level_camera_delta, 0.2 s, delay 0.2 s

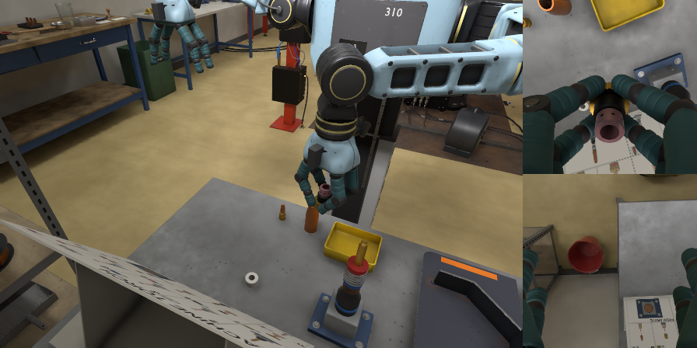R -185 207 724, 0 100 0, 88 0 -48, 112, tips 19 -66 131, 19 66 131, -19 66 131, -19 -66 131. L 110 355 409, 1 100 0, 65 0 -76, 4, tips 20 9 130, 19 -11 130, -19 -12 130, -19 12 130. Base. Camera 554, 0 59 81, 100 0 0

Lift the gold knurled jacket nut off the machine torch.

R500500500500500500500t500500500i500500500m500500500r500500500 L491538505500511500496t499490496i500516493m500516493r500484493 B500500500
